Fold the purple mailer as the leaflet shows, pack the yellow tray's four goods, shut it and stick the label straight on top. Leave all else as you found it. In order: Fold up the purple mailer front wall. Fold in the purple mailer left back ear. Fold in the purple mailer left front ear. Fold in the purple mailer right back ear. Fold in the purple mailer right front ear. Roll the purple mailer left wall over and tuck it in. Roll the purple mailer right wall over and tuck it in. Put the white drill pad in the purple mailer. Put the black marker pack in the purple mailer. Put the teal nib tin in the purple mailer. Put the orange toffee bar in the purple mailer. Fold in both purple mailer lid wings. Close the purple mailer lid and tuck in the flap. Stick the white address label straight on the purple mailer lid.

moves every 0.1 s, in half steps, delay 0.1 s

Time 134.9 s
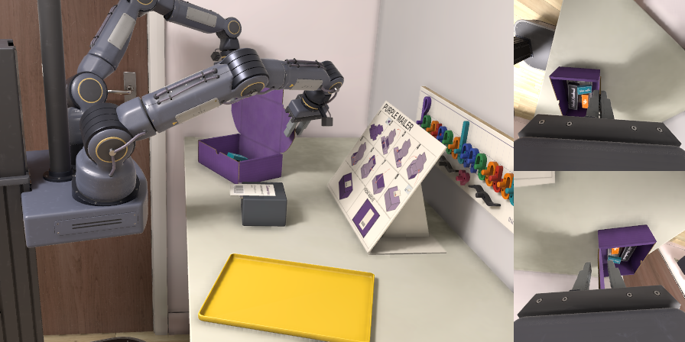C520 R532628680467582547417499444030e497568596 L488621743513597478583502555002e414541722

hold
R497498499500500500495
hold
R497500499500500500495
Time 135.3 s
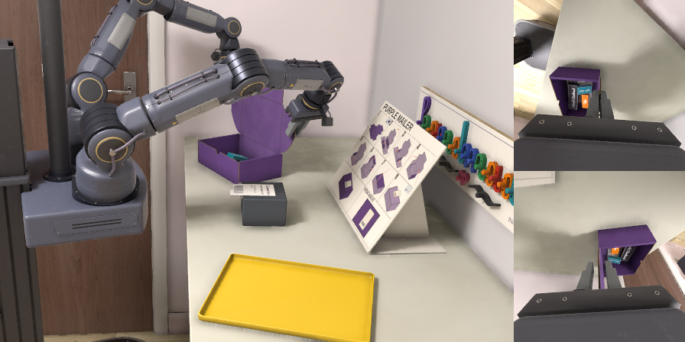C520 R532628680467582547417499444021e497568596 L488621743513597478583502555002e414541722

hold
R499498498500500500495
hold
R497498497500498500497
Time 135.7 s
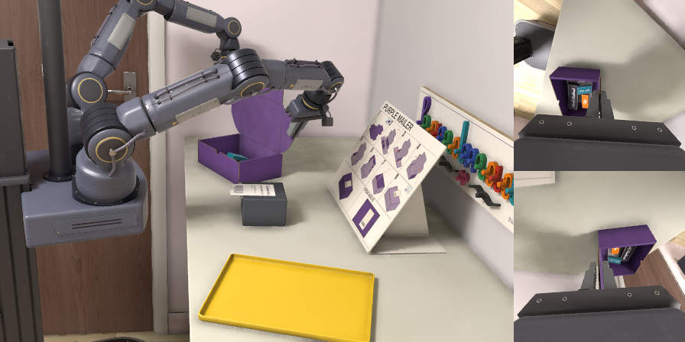C520 R532628680467582547417499444011e497568596 L488621743513597478583502555002e414541722

hold
R499498498500500500497
R499498498
hold
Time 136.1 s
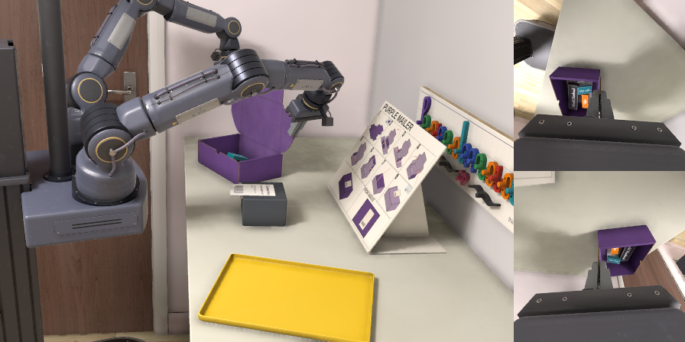C520 R532628680467582547417499444002e497568597 L488621743513597478583502555002e414541722

hold
R499498498501500497497 L499498498500500500497e508500494
L499498498500500500504e516496482
R498498496500500500500 Le523494474
R498500496500500500504 Le526494471
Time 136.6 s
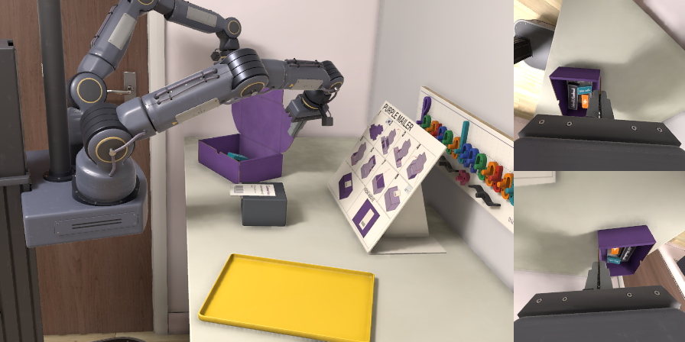C520 R532628680467582547417499444002e497568597 L488621743513597478583501555002e415540720

Le528494470
Le528496470
R499498498 Le530498469
Le530500469
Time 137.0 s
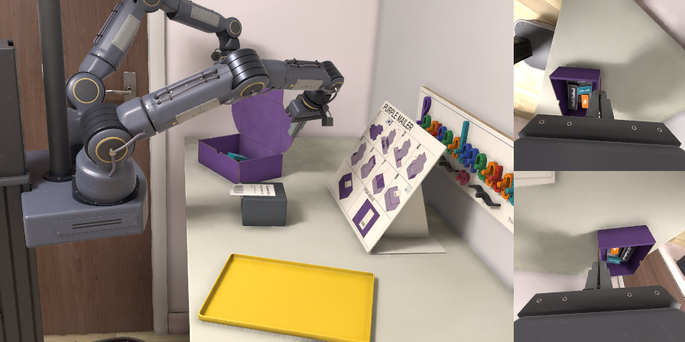C520 R532628680467582547417499444002e497568596 L488621743513597478583501555002e420538713

Le532502468
Le532504468
Le534506467
Le535510467
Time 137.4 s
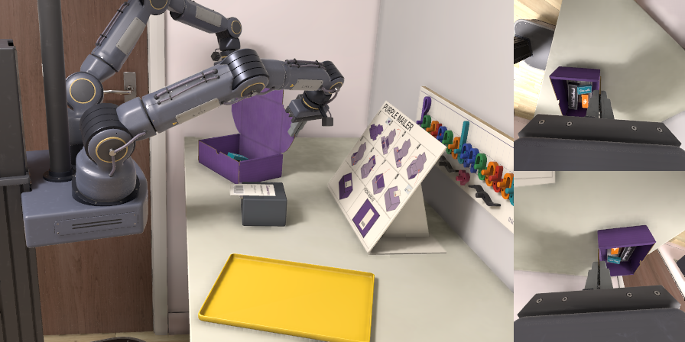C520 R532628680467582547417499444002e497568597 L488621743513597478583501555002e426538706

R497498499500504500500 L497498497500498500500e534510467
R496498500500516500500 L496498500500486500500e520506476
R495498502500528500500 L496498502500472500500
R494498505500534500500 L496498502500464500500
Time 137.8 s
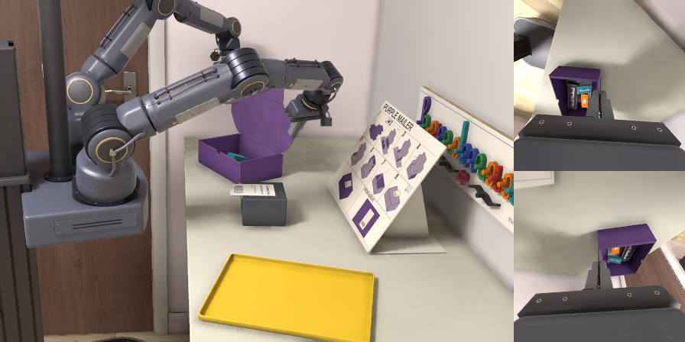C520 R532628680469582549415499448002e496567595 L488621743514597478581501559002e431539700

R494498507499536498500 L499498503500462500500
R493498508499534498500 L498498501500464500500
R493498508500534500500 L500498500500464500500
R491498510500536500500 L500498500500462500500
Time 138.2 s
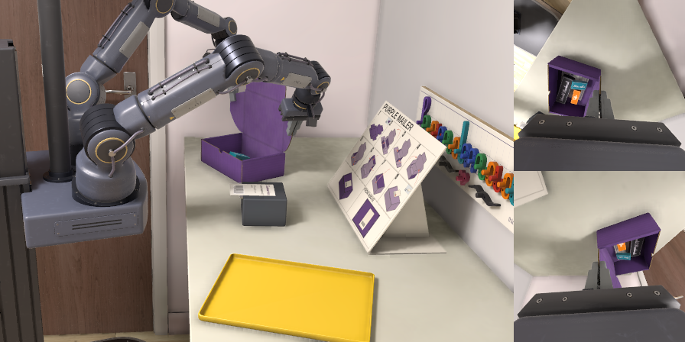C520 R531628681483582555404499471002e493559590 L488621744519597483563501578002e430537697

R492498512499536498500 L502498499500464500500
R492498512499536498500 L502498499500464500500e510498478
R492498512499534498500 L504498498500464500500
R491498515499534498500 L505498498500464500500
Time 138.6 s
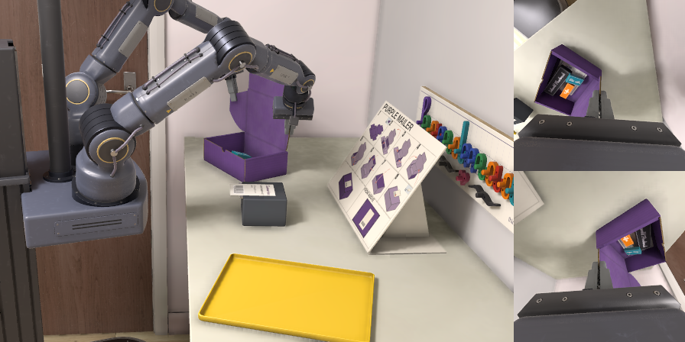C520 R530628684498582557400499498002e488551591 L488621745523597489539501592002e430535693

R491498515499534498500 L505498498500462500500
R490500517500534500500 L505498498500464500500
R492500517500534500500 L507498497500464500500
R491500519499534498500 L507500497500464500500
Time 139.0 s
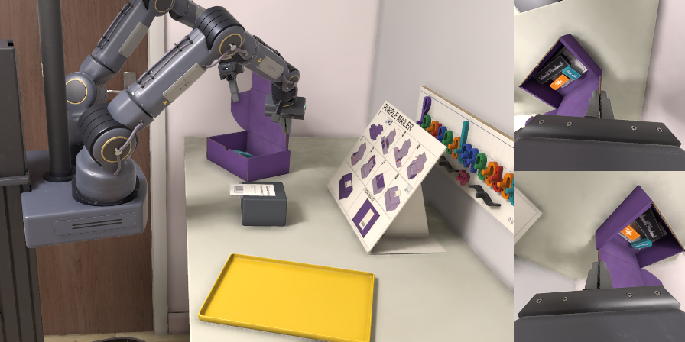C520 R529628687513582555403499524002e481545596 L490621744525597496512501599002e431535688

R494500520499536498500 L507498497500464500500
R492500521498534501500 L509498496500466500500e523512472
R494500520498534501500 L512498497500464500500
R495500522500534500500 L512500497500464500500
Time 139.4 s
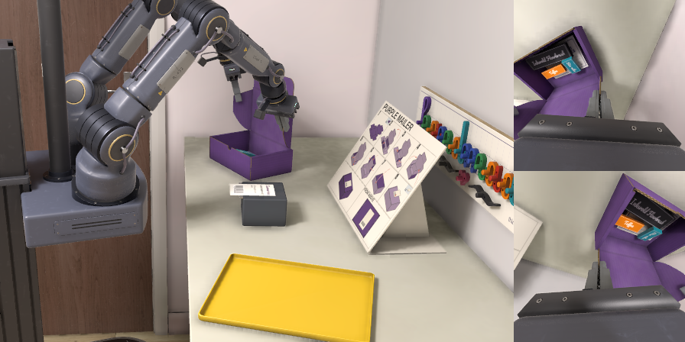C520 R528628691527582550413499549002e471540607 L492621744525597503485501599002e434536683

R493500523499534498500 L513500499500464500500
R495500524499534498500 L513500499500466500500
R496500526500534500500 L515500500500464500500
R498500525498534501500 L515498500500464500500
